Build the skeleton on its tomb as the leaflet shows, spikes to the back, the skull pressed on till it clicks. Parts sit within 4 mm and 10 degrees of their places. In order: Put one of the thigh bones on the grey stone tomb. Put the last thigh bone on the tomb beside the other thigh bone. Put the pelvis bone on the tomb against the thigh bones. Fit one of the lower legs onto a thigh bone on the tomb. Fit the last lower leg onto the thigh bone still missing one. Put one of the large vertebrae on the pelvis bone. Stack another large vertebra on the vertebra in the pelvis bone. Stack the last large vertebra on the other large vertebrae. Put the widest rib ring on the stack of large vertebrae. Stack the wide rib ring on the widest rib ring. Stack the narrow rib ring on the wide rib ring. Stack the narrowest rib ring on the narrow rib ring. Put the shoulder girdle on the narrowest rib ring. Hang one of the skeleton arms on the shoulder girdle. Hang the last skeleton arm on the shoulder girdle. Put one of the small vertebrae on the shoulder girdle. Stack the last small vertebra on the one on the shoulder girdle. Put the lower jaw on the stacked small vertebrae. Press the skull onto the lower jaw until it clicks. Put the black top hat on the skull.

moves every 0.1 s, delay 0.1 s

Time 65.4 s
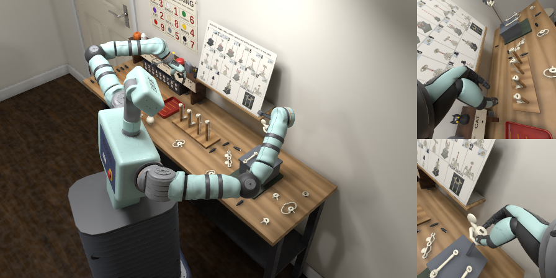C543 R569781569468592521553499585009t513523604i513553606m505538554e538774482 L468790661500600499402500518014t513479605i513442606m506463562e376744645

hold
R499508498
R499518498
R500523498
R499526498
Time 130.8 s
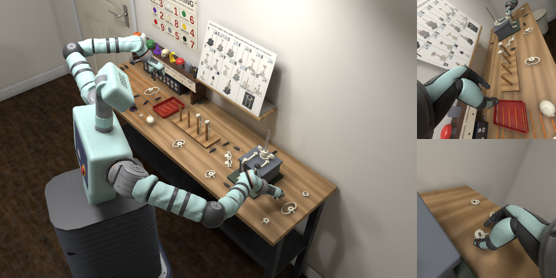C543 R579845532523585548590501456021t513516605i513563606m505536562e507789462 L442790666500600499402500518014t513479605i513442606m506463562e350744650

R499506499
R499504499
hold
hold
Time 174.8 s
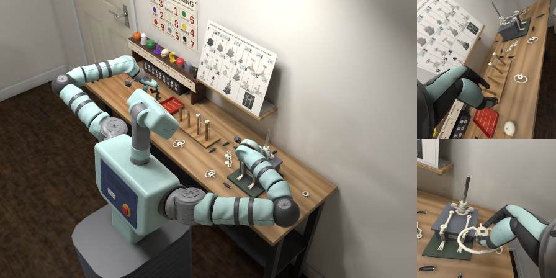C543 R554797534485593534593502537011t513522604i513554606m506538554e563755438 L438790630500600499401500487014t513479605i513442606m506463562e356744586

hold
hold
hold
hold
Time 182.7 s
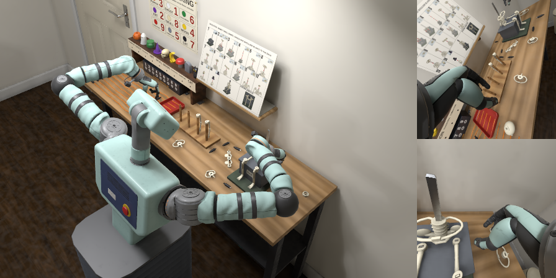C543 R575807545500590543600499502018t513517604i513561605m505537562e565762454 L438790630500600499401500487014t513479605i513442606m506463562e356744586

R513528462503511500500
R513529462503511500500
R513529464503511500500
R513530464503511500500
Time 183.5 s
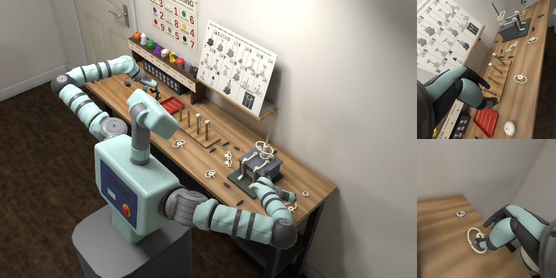C543 R587833513515586549596500471018t513517604i513561605m505537562e562770430 L438790630500600499401500487014t513479605i513442606m506463562e356744586

R507516480501504499500e495513487
R504508488500503499500e496512491
R501502495e499504497
Re500502500
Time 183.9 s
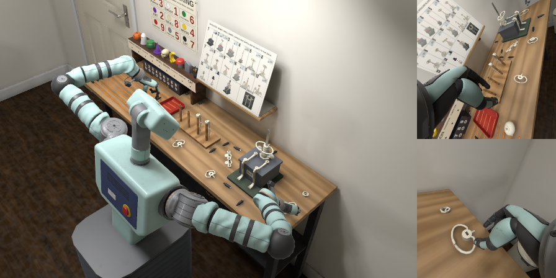C543 R590840506519585550594500465018t513517604i513561605m505537562e560775424 L438789630500600500401500487014t513479605i513442606m506463562e356744586

hold
hold
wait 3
R499498500
hold
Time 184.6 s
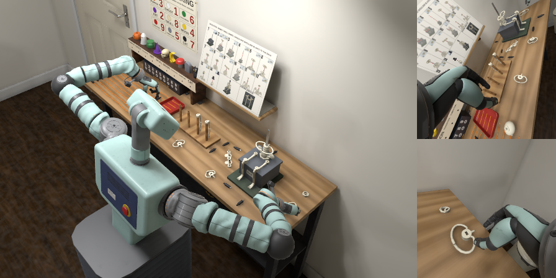C543 R590840506519585549594500465018t513517604i513561605m505537562e559775424 L438790630500600499401500487014t513479605i513442606m506463562e356744586

hold
hold
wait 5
R502502507
R504505514e502518510
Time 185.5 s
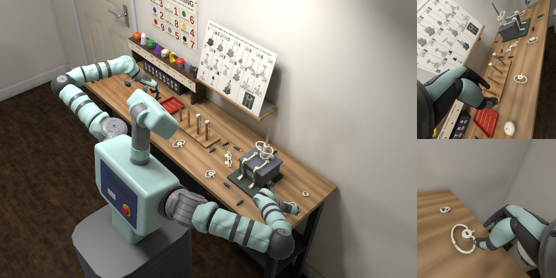C543 R590840506519585549594500465018t513517604i513561605m505537562e560775424 L438790630500600500401500487014t513479605i513442606m506463562e356744586

R505508516e501524511
R505510515501499500500e500524511
R504509511e499520508
R502509504e498515506
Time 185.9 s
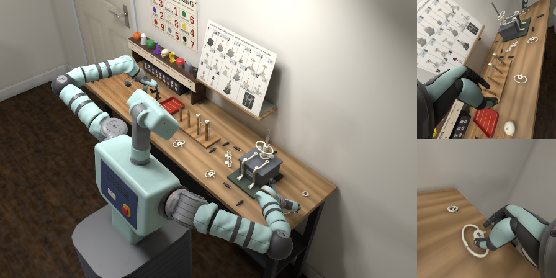C543 R592844514518585550594500466018t513517604i513561605m505537562e560784429 L438790630500600499401500487014t513479605i513442606m506463562e356744586

R500509500e497513502
R499507499e497512501
R499503499
hold
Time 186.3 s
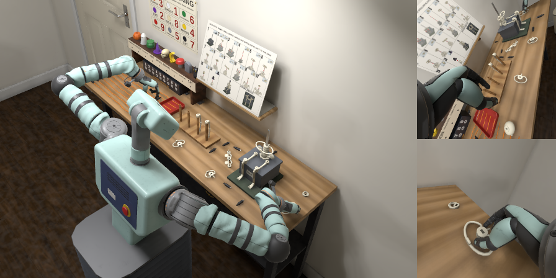C543 R593848514518585550594500466018t513517604i513561605m505537562e559790429 L438790630500600499401500487014t513479605i513442606m506463562e356744586

hold
R499499499t500505500i500496500
hold
Rt500505500
Rt500504500i500496500
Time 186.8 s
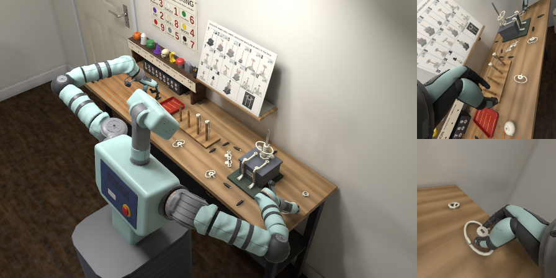C543 R593848514518585550594500466014t513520604i513558605m505537562e559790429 L438790630500600499401500487014t513479605i513442606m506463562e356744586

Rt500504500i500496500
Rt500499500i500501500
Rt500504499i501497499
Rt500506498i501494498m500500497
hold
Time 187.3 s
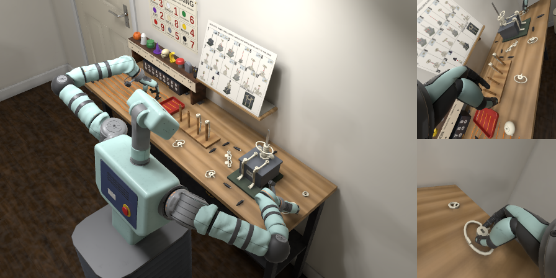C543 R593848514518585550594500466011t513523604i513557605m505537562e559790429 L438790630500600499401500487014t513479605i513442606m506463562e356744586

Ri500494499
Rm500500497
hold
Rm500500497
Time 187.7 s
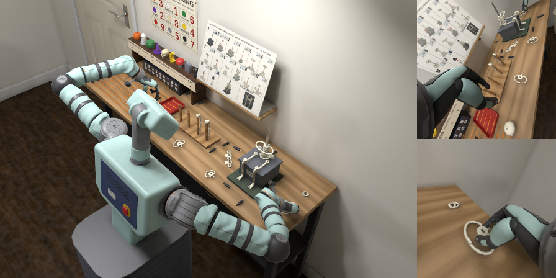C543 R593848514518585550594500466010t513524604i513556605m505537558e559790429 L438790630500600499401500487014t513479605i513442606m506463562e356744586

R499494500500499500500
R499485502500497500500e498502497
R498476507500493500500m500501498
R495469513500488500500
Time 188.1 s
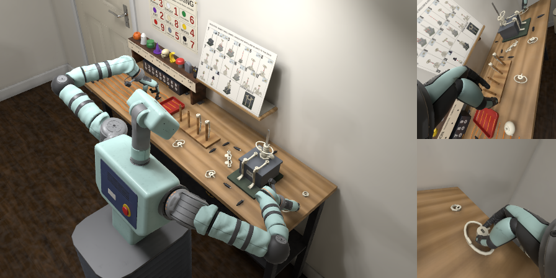C543 R592843516515585551596500471010t513523604i513556605m505537555e559789428 L438790630500600499401500487014t513479605i513442606m506463562e356744586

R494465518500484500500
R493466520501483500500
R494466519501482500500
R494467519500481501500
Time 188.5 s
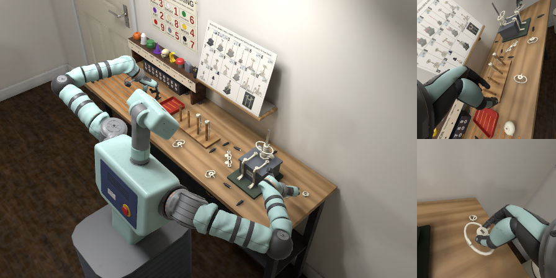C543 R589830524504585553600500493010t513523604i513556605m505538554e560783428 L438790630500600499401500487014t513479605i513442606m506463562e356744586

R494467519500481501500
R494468518501482501500
R494469517501482500500
R494470518501481500500
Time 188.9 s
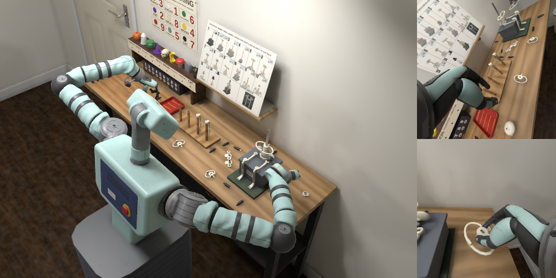C543 R586816533488585552598501521010t513524604i513556605m505538554e562776430 L438790630500600499401500487014t513479605i513442606m506463562e356744586

R494470518500481501500
R494470518500481501500
R494470518501482500500
R494471518501482500500
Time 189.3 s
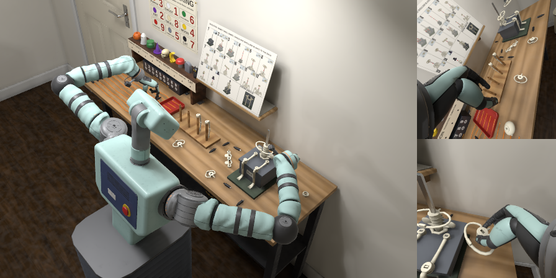C543 R583803541473585546588502548010t513524604i513556605m505538554e563771434 L438790630500600500401500487014t513479605i513442606m506463562e356744586

R494471518500481500500
R494470518500482500500
R493469520500482500500
R492469522500482500500
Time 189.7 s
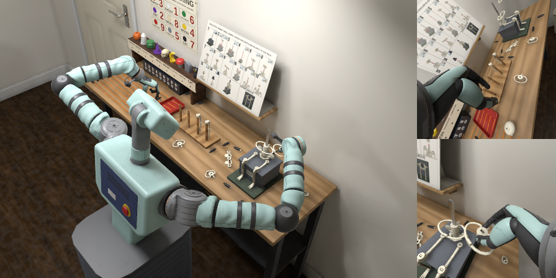C543 R580791549461585537571502571010t513524604i513556605m505538554e565769444 L438790630500600500401500487014t513479605i513442606m506463562e356744586

R491471523500482500500
R491473524500483500500
R491478524501485500500
R491486524501487500500
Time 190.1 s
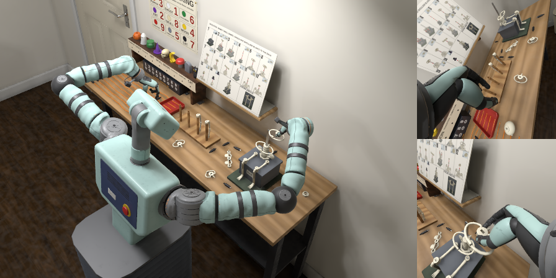C543 R576779560452584524549502587010t513524604i513556605m505538554e565766460 L438790630500600500401500487014t513479605i513442606m506463562e356744586

R492496521500490500500
R493505515500493500500
R495506508501495499500
R498502502
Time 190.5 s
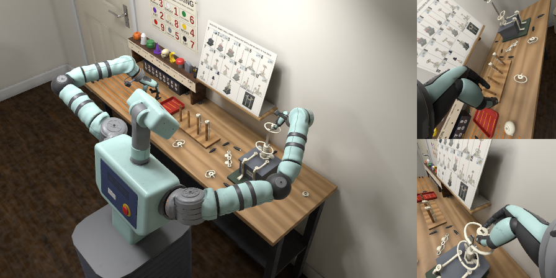C543 R573779569449584517535503594010t513524604i513556605m505538554e563765474 L438790630500600499401500487014t513479605i513442606m506463562e356744586

R500499499500500500500
R500499498
hold
hold
hold
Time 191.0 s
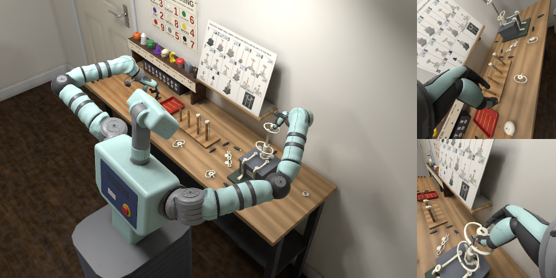C543 R573779569449584516534502594010t513524604i513556605m505538554e562766475 L438790630500600499401500487014t513479605i513442606m506463562e356744586

R500498497
hold
hold
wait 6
R494499498502500502500
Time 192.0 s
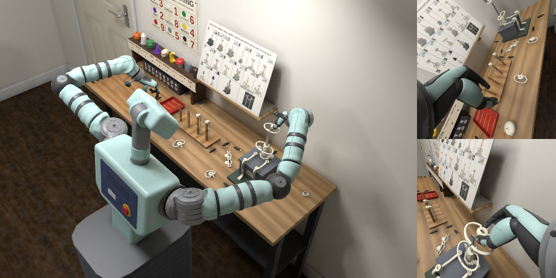C543 R573779569449584516534502594010t513524604i513556605m505538554e563766475 L438790630500600499401500487014t513479605i513442606m506463562e356744586

R489500498504500503500
R490501498505500503500
R492503498504500503500
R496504498
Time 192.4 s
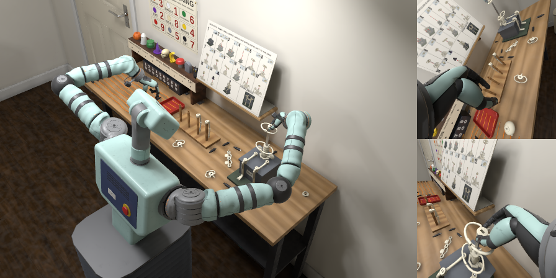C543 R570780569446582521534499594010t513524604i513556605m505538554e563769472 L438790630500600499401500487014t513479605i513442606m506463562e356744586

R499504499
R499504499
R499503499
R500503498
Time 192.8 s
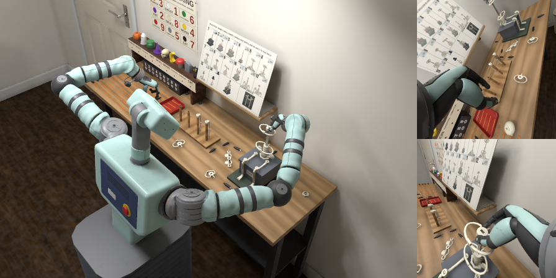C543 R569782569445581522534498594010t513524604i513556605m505538554e564771471 L438790630500600499401500487014t513479605i513442606m506463562e356744586

R500503498
hold
hold
hold
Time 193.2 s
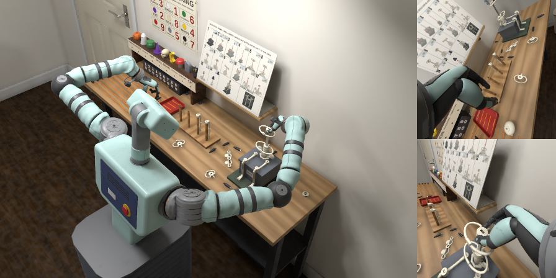C543 R569784569445581522534498594011t513523604i513556605m505538554e564772471 L438790630500600499401500487014t513479605i513442606m506463562e356744586

R500506499
R500515499
R500520498
R500522498e500510498
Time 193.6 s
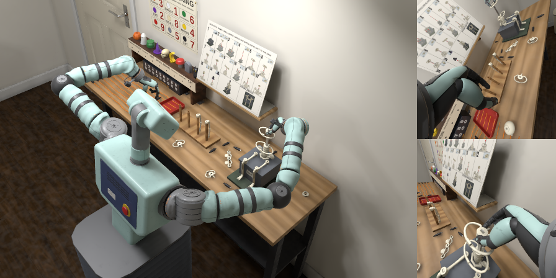C543 R569787569445581522534498594011t513523604i513555605m505538554e563774470 L438790630500600499401500487014t513479605i513442606m506463562e356744586

R499522499
R499522499
R500521499
R500518499
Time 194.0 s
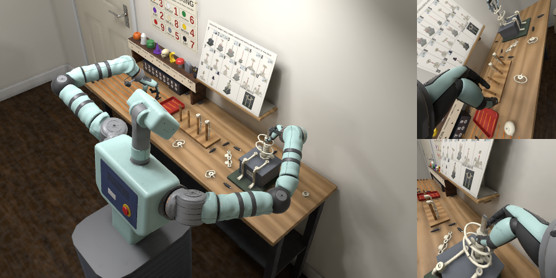C543 R569798569445581522534498594011t513523604i513555605m505538554e563779469 L438790630500600499401500487014t513479605i513442606m506463562e356744586

R500514498
R500507499
R499502499
hold
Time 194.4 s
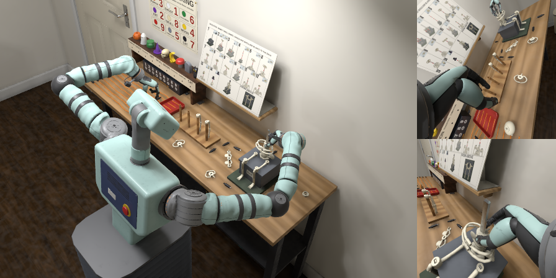C543 R569804569445581522534498594011t513523604i513555605m505538554e563783468 L438790630500600499401500487014t513479605i513442606m506463562e356744586

hold
Rt501504499i501496499
Rt500501500i500499500
Rt500499500i500501500
Rt500499500i500501500
Rt500498500i500502500
Rt500498500i500502500
Rt500498500i500502500
Ri500502500m500499502
R500497498m500499505 L501499498t500502500i500499500
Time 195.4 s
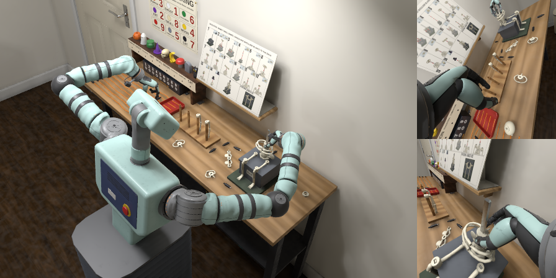C543 R569805569445581522534498594015t513520604i513559605m505538554e563783468 L438790630500600499401500487014t513479605i513442606m506463562e356744586

R501490498500501499500t500499500m500499506 L505506497499502500500
R504482497499501498500i500501500m500500505 L511514496497505500500
R510477495499502497500m500500504 L517524495495508499500
R516477491498503496500m500500502 L522531494493510499500
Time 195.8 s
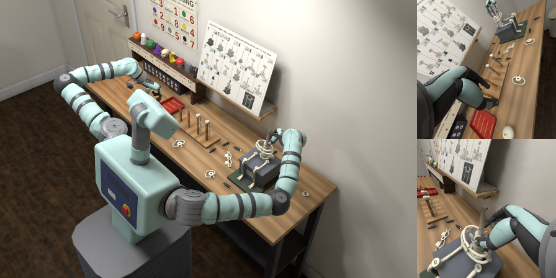C543 R570799568447582522535498594016t513519604i513560605m505536560e563780468 L442795629500600496400500492016t512481605i513441606m506463562e358744589

R516483485498502495500t500499500m500500502 L525535493492512500500
R514489478498502495500 L526536492492513501500
R512495468497504494500 L527536492492513501500
R511499459496504492500 L526535492491513501500
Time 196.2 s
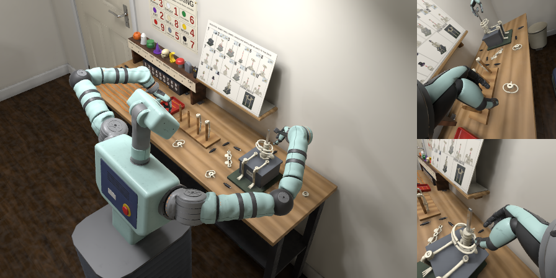C543 R578794559456587521540498591017t513518604i513561605m505536562e565774460 L455813625497598481401499514017t512481605i513441606m506463562e374748603

R510502453495505491500 L526535492491513501500
R509504450495505490500 L526536492492513502500
R508506449494505490500 L526535493493512502500e542533519
R507507449493506490500 L524532494494510502500e536535513
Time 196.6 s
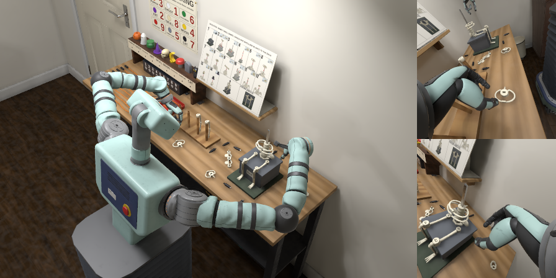C543 R582796540470594518547498588017t513518604i513561605m505536562e565771445 L465828622490595471405500532017t512481605i513441606m506463562e387756611

R506508450493506490500 L517525494496508501500e528530508
R506508450493505491500 L511516495498505501500e519521504
R506507449493505491500 L505507497
R506507450493505491500
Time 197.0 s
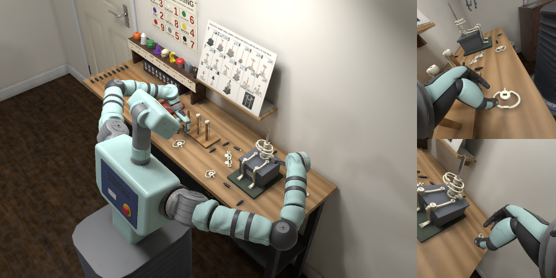C543 R586800518486598510554499584017t513518604i513561605m505536562e560764425 L472838620484593466409500542017t512481605i513441606m506463562e400769615

R506507452494505492500
R506507456494505494500
R505505466495503496500
R503503477497502497500 L500499500
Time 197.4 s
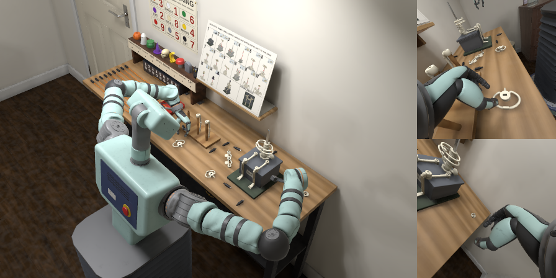C543 R589803498498600502561499580017t513518604i513561605m505536562e550754410 L472838620484593466409500541017t512481605i513441606m506463562e400769615

R501501488
R500499496499500500500
hold
hold
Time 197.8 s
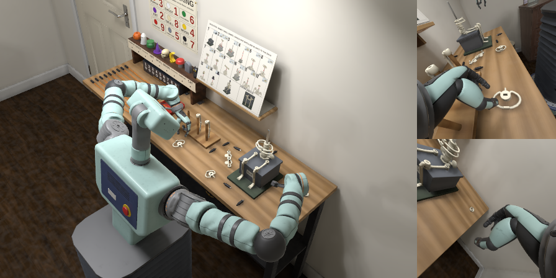C543 R590804493500600500561500579017t513518604i513561605m505536562e547750407 L472838620484593466409500541017t512481605i513441606m506463562e400769615

hold
hold
R498499500 L499498500
hold
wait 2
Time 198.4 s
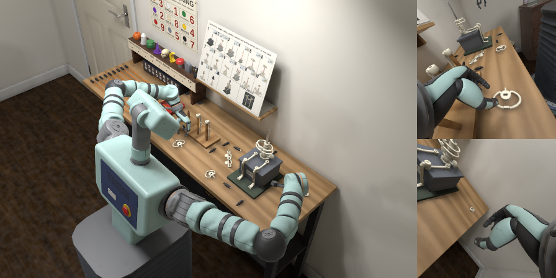C543 R590804494500600500561500579017t513518604i513561605m505536562e547751407 L472838620484593466409500541017t512481605i513441606m506463562e400769615

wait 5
L496503494
L494508488e493510499
L493511486e491514498
L493513487e493513498
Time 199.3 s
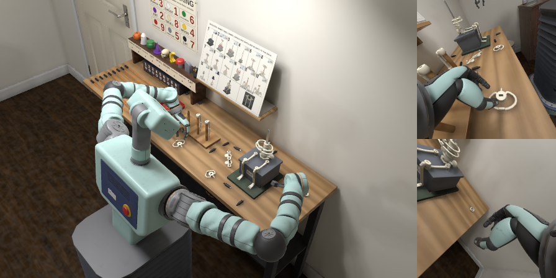C543 R590804494500600500561500579017t513518604i513561605m505536562e547751407 L471841617484593466409500541017t512481605i513441606m506463562e398771615

L495512491499501500500e498512499
L498511495e500512499
L499509498e501511499
L499506500e501509499
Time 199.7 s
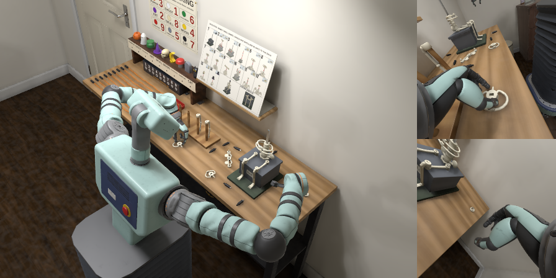C543 R590804494500600500561500579017t513518604i513561605m505536562e547751407 L469847614484593466409500542017t512481605i513441606m506463562e396776614

L499503499
L499500499
hold
Lt500496500i500505500
Lt500494500i500507500
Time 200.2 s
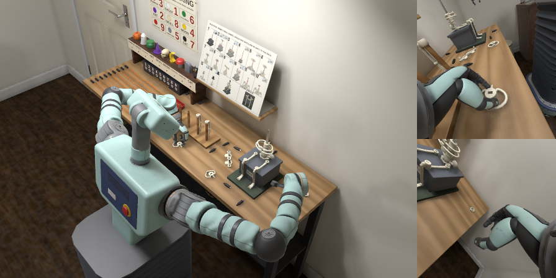C543 R590804493500600500561500579017t513518604i513561605m505536562e547750407 L469848614484593466409500542017t512481605i513441606m506463562e396778614

Lt500494500i500507500
Lt500499499i500503499
Lt501495499i501507498m500500499
Lt501492498i501509497m500500497
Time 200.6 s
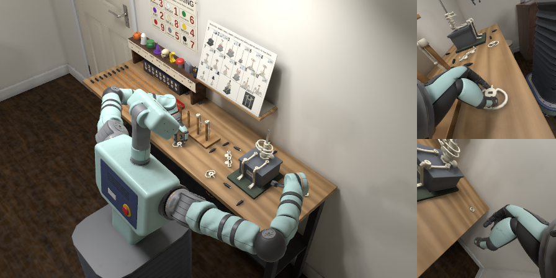C543 R590804494500600500561500579017t513518604i513561605m505536562e547751407 L469848614484593466409500542012t512478605i513445606m506463562e396778614

Li501508498
Lm500500497
Lm500500497
hold
hold
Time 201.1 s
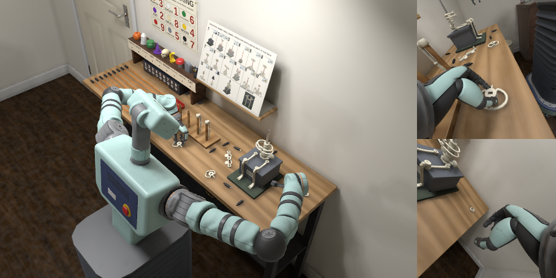C543 R590804494500600500561500579017t513518604i513561605m505536562e547751407 L469848614484593466409500542011t513478605i513446606m506463558e396778614

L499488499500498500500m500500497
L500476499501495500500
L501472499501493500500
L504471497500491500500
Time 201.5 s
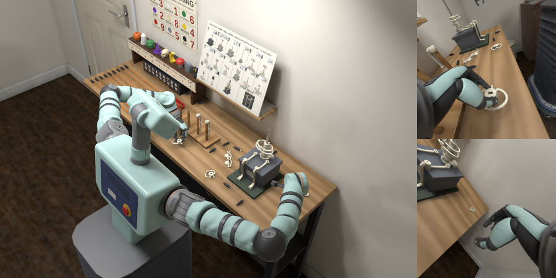C543 R590804494500600500561500579017t513518604i513561605m505536562e547750407 L469841614486593466407499536011t513478605i513446606m506463555e392773614

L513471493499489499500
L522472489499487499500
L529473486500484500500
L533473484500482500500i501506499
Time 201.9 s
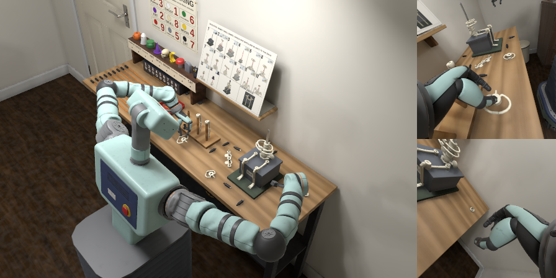C543 R590804494500600500561500579017t513518604i513561605m505536562e547751407 L477830610492593464402500520004t513473604i513451604m506463555e391768613

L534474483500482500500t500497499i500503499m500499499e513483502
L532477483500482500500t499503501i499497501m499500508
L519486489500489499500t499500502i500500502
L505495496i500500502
